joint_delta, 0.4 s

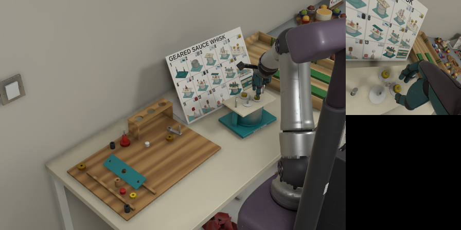R joints 42 39 -3 90 -1 15 5, 503 -414 156, -1 1 -100, 68 -74 -1, 34, tips 15 22 124, 24 71 125, 6 71 125, -10 42 59, -22 40 53. Torso joints 719. Base. Camera -365 906 1248, 57 -55 -62, -70 -71 -1

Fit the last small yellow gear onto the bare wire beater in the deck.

R394396446576480533565498t501500500i500499500m501499500r500499506l501500506 B500500500
